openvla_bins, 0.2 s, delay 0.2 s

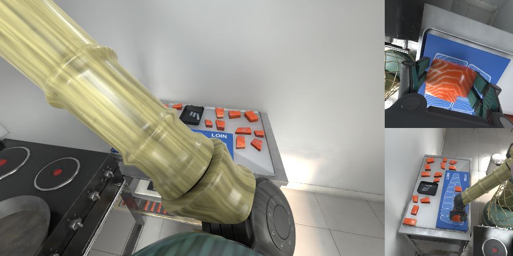R -321 30 815, 0 76 65, 17 -64 75, 88. Base. Head -59 40. Camera 625, 0 -76 -65

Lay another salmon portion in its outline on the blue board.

128 143 139 128 128 128 195 128 128 128 128 128
